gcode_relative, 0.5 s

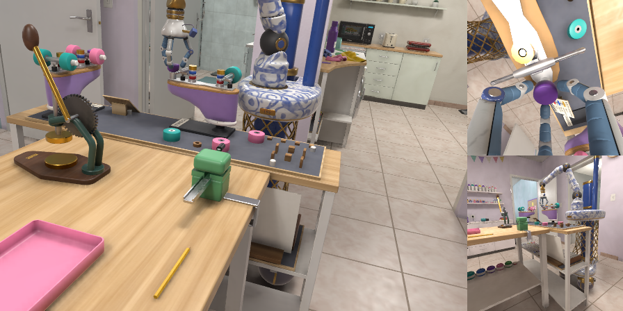R 336 -299 1014, 1 0 -100, 59 -81 0, 45, tips 0 -30 146, 27 15 146, -27 16 147. Base. Camera 1567 248 1246, -90 -22 -39, -27 96 10

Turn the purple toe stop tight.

G91 G1 X-0.1 Y-0.1 Z0.3 A-0.4 B0.1 C59.8 S45.0
